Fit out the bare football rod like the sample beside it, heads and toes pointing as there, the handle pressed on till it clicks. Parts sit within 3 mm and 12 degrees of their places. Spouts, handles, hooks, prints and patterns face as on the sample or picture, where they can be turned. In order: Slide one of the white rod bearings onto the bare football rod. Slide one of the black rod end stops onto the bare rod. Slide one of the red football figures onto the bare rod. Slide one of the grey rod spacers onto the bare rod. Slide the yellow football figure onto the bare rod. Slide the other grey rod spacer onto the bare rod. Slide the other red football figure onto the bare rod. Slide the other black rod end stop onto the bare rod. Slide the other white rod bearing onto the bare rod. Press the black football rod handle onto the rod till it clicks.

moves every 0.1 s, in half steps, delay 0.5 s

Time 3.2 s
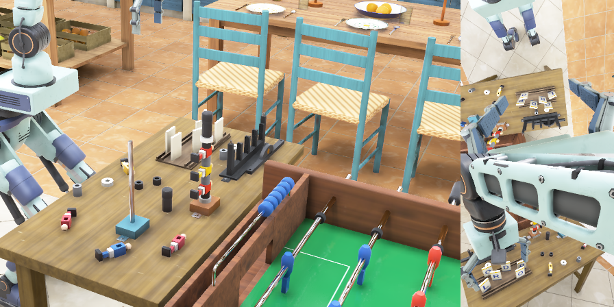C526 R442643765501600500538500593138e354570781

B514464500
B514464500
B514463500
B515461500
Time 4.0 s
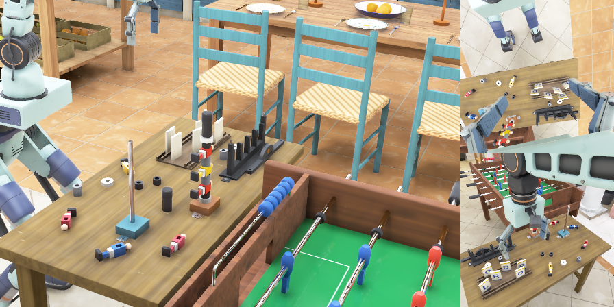C526 R441643733501600500538500593138e354570746

B514463500
B514465500
B513467500
B512469500
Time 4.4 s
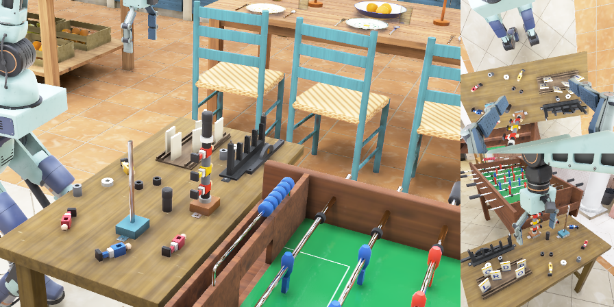C526 R441643715501600500538500593138e354570728

B511471500
B510473500
B510476500
B509479500
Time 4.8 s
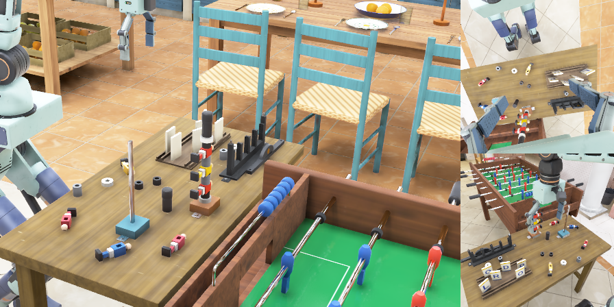C526 R441643700501600500538500593138e354570715

B507482500
B506485500
B504488500
B503491500
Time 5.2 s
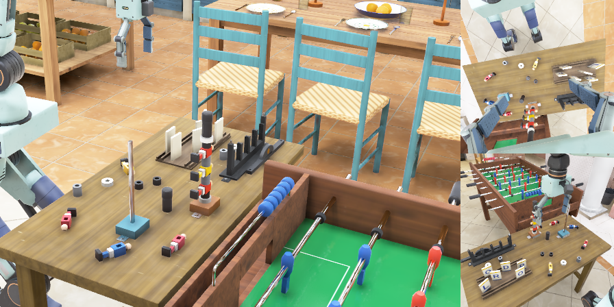C526 R441643684501600500538500593138e354570698

B502495500
hold
hold
hold
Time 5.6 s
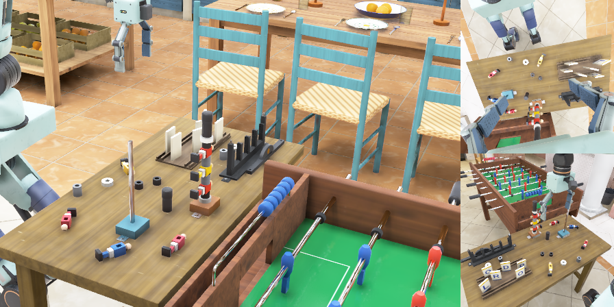C526 R441643676501600500538500593138e354570691

hold
R498508499500494500460
R496518498501488503460
R495530497501480503460
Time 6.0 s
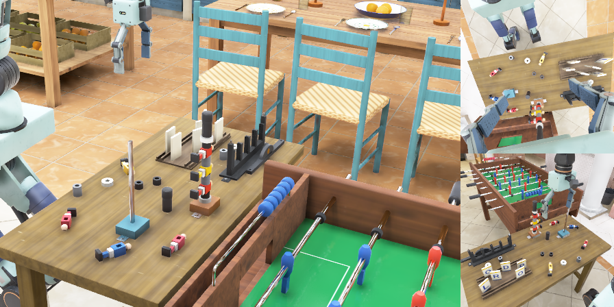C526 R441643674501600500538500593138e354570690

R496540495501474503460
R495548493501468503460
R497554489501464503460
R499554486500464500467
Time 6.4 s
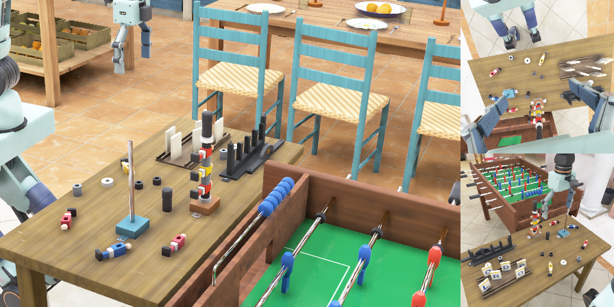C526 R440644674501600500535500594135e354571690

R499552481501464498500
R497550480501464498500
R494552481499462497500
R490552485500462496500
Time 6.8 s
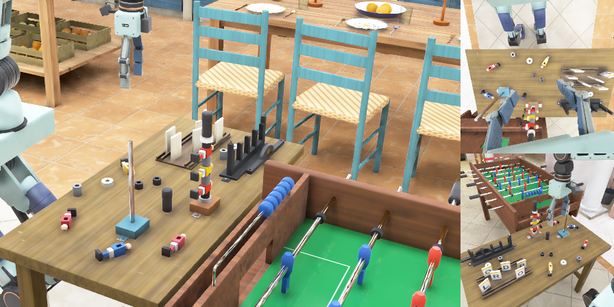C526 R439652673498600500518500598089e355571689

R485552490501464494500
R481550492502466492500
R480550496505464491500
R479550498506464489500
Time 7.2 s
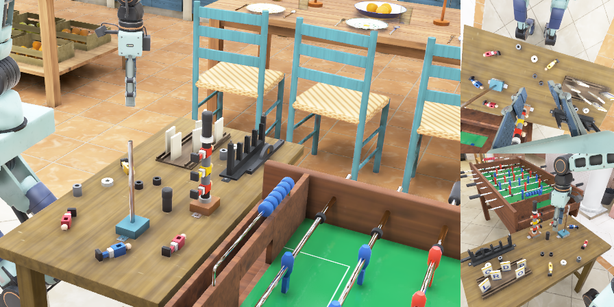C526 R439663669498600500490499599056e357571688

R478550499506466489500
R475548500506466489500
R477548501508466489500
R477548501510466490500
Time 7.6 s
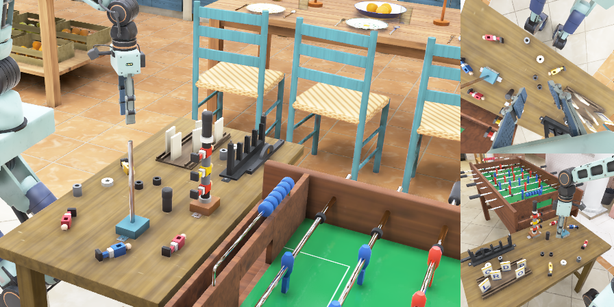C526 R436676667503600502459500591056e356571688

R477546501510466490500
R477546501513466489500
R477546501515466490500
R479544500516466488500
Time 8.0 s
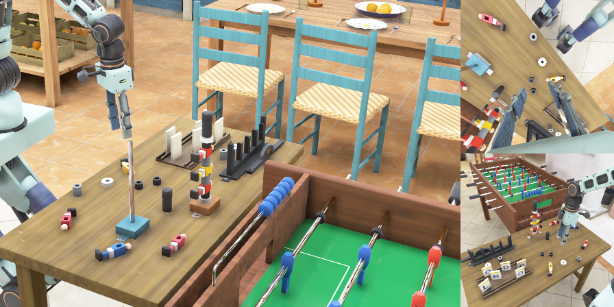C526 R430688667510599508437500577056e354571687

R481544501517468489500
R482544504518468492500
R485544503518468492500
R487540502518472492500
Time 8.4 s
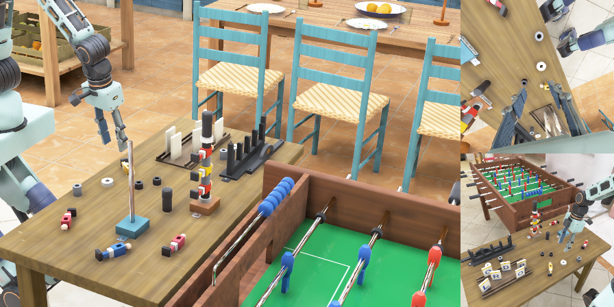C526 R425698667514597520419500559056e358572683

R490536501517476493500
R495526502512482495500
R499516502508488498500
R499508502
